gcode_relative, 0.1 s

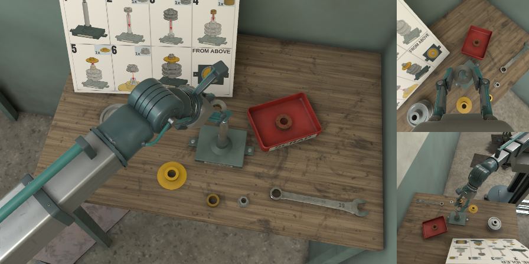R 515 637 202, 40 48 -78, 77 -64 0, 41. Base. Camera 548 203 1008, -7 42 -91, 99 17 0

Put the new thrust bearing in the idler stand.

G91 G1 X2.3 Y-0.5 Z-4.2 A0.0 B0.0 C0.0 S33.2
